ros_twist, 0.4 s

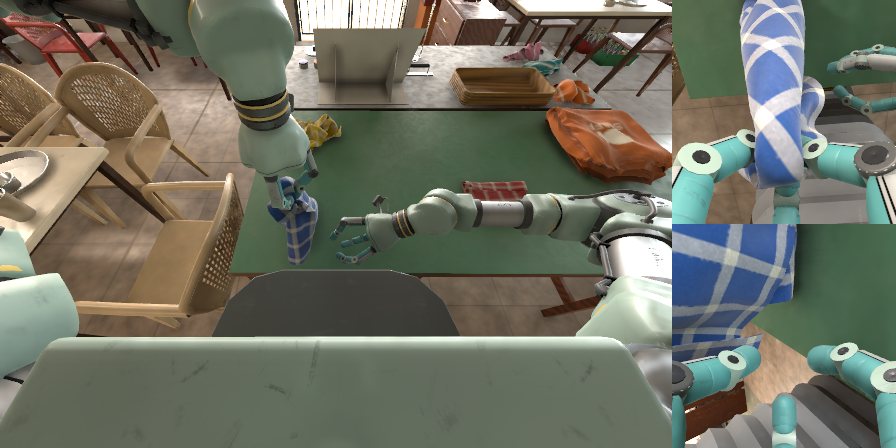R 347 -13 880, -3 82 -57, -51 -50 -70, 38, tips 0 -27 147, 23 14 146, -23 14 146. L 343 82 1081, 0 0 -100, 42 -91 0, 2, tips 0 10 143, 7 -3 141, -8 -2 142. Base. Head 0 58. Camera 94 -1 1389, 53 0 -85, 0 -100 0

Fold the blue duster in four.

right_twist: {linear: {x: 0.000, y: 0.000, z: 0.000}, angular: {x: 0.00, y: 0.00, z: 0.00}}
right_gripper: {position: 0.037}
right_thumb: {thumb_x: 0.000, thumb_y: 0.000, thumb_z: 0.000}
right_index: {index_x: 0.000, index_y: 0.000, index_z: 0.000}
right_middle: {middle_x: 0.000, middle_y: 0.000, middle_z: 0.000}
left_twist: {linear: {x: 0.000, y: 0.000, z: 0.000}, angular: {x: 0.00, y: 0.00, z: 0.00}}
left_gripper: {position: 0.020}
left_thumb: {thumb_x: 0.000, thumb_y: 0.000, thumb_z: 0.000}
left_index: {index_x: 0.000, index_y: 0.000, index_z: 0.000}
left_middle: {middle_x: 0.000, middle_y: 0.000, middle_z: 0.000}
cmd_vel: {linear: {x: 0.000, y: 0.000}, angular: {z: 0.000}}
head: {pan: 0.00, tilt: 0.00}
